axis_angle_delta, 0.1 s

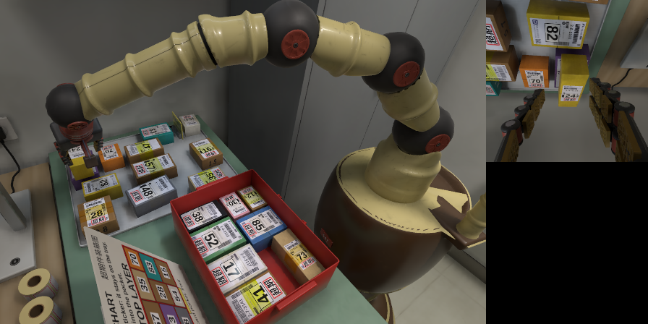R 845 -312 176, 20 -59 -78, 95 32 0, 63. Base. Camera 657 395 672, -28 -71 -65, -94 33 5

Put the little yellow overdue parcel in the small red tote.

position: 2.1 -2.0 -0.1; rotation: -0.50 -0.14 -0.86 6.6
base: 0.0 0.0 0.0
